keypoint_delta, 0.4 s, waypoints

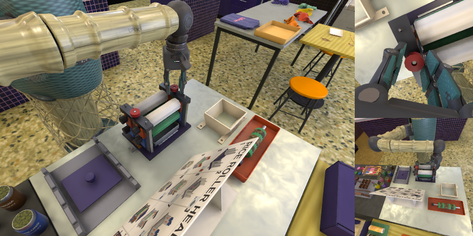R 9 398 533, 0 100 0, -99 0 -14, 38. Base. Camera 1432, 4 73 68, 100 -5 0

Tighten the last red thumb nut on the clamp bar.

R499500500477501540527501460 B500500500
